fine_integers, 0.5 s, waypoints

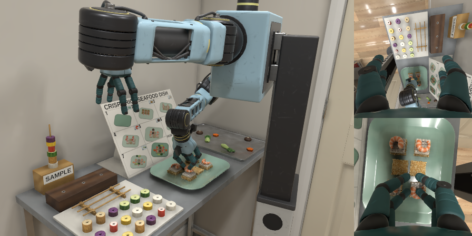R 226 -54 63, -6 -43 -90, -99 13 0, 9, tips 19 -12 131, 19 12 131, -19 13 131, -19 -13 132. L 341 241 346, 0 0 -100, 93 -36 0, 112, tips 19 66 131, 19 -66 131, -19 -66 131, -19 66 131. Base. Camera -134 899 560, 38 -87 -30, -91 -41 4
22604,-5373,6342,18280,-20911,4169,857,1858,-1247,13100,1857,1230,13124,-1857,1308,13114,-1857,-1255,13150,34135,24104,34558,-25925,-17733,-39,11170,1857,6610,13104,1857,-6614,13101,-1857,-6615,13101,-1857,6614,13101,0,0,0

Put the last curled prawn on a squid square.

22672,-5381,5313,18251,-20997,4136,1573,1858,-1633,13100,1857,1617,13122,-1857,1362,12961,-1857,-1375,12946,34154,24092,34539,-25915,-17728,-48,11170,1857,6612,13103,1857,-6615,13100,-1857,-6615,13100,-1857,6616,13100,-10,11,1
